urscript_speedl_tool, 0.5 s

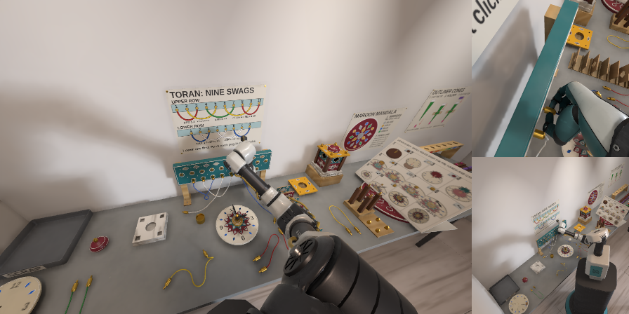R 23 556 616, -53 81 26, 85 50 18, 1, tips 17 34 106, 19 57 108, 7 45 62, -10 43 56, -22 42 51. Base. Head -45 35. Camera 717, 0 58 82, 100 0 0

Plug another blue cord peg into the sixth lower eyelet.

speedl(in_tool([-0.014, 0.001, -0.005, 0.00, 0.00, 0.00]), a=5)
rq_move(240)
set_thumb([-0.002, -0.017, 0.006])
set_index([-0.004, 0.019, 0.008])
set_middle([0.000, 0.000, 0.000])
set_ring([0.000, 0.000, 0.000])
set_little([0.000, 0.000, 0.000])
set_base([0.000, 0.000, 0.000])
set_head([0.00, 0.00])
